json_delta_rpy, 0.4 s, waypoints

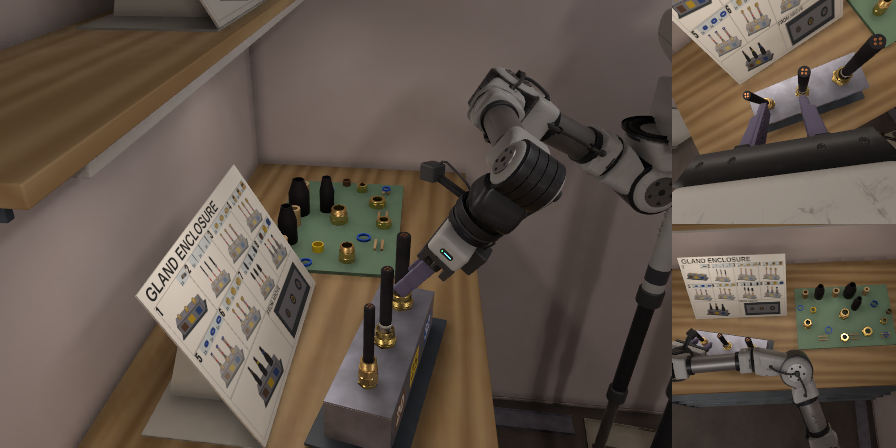R 630 456 246, 57 -14 -81, -25 -97 -1, 42. Base. Camera 563 1127 708, 22 -84 -49, -97 -24 -1

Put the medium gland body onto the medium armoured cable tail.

{"arm": {"position": {"x": 43.3, "y": -154.2, "z": 8.5}, "rotation": {"roll": -0.1, "pitch": 0.6, "yaw": 3.6}, "grip": 0.42}, "base": {"forward": 0.1, "left": 0.0, "turn_left": 0.0}}
